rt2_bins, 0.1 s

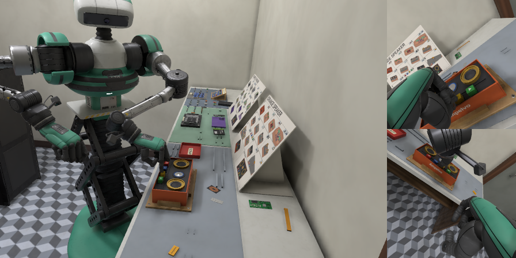R 388 -285 929, 0 0 -100, 77 64 0, 10, tips 18 29 107, 18 64 108, 6 44 74, -10 41 66, -21 39 60. L 511 -37 882, 21 21 -95, -69 -66 -30, 0, tips 21 -44 80, 17 -48 124, 6 -43 74, -10 -40 67, -22 -39 60. Base. Camera 1156 -487 1347, -68 63 -37, 66 75 5

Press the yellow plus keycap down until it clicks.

0 128 128 128 128 128 128 229 128 128 128 128 128 128 128 128 128 128 128 128 128 128 128 128 128 124 128 128 128 255 128 128 128 128 128 128 128 128 128 128 128 128 128 128 128 128 128 128
